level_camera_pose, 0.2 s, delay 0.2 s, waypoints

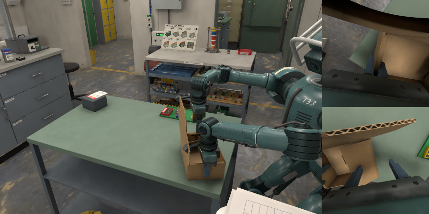R 148 582 957, -1 100 6, -7 -6 100, 76. L 159 670 739, -1 100 -1, -5 1 100, 9. Base. Camera 706, -1 45 89, 100 3 0
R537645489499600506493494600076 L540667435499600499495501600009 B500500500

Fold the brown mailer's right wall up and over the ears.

R537659484499600504493496600081 L540670435501600499495501600000
